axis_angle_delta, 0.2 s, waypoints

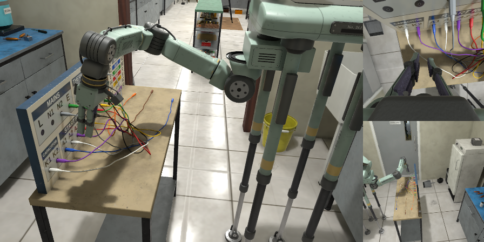R 687 325 970, 23 -2 -97, -15 -99 -1, 19. Base. Camera 363 1019 1410, 6 -87 -49, -99 -10 4

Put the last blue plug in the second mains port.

position: -1.7 -4.9 3.2; rotation: 0.01 0.11 -0.99 6.8
base: 0.0 0.0 0.0
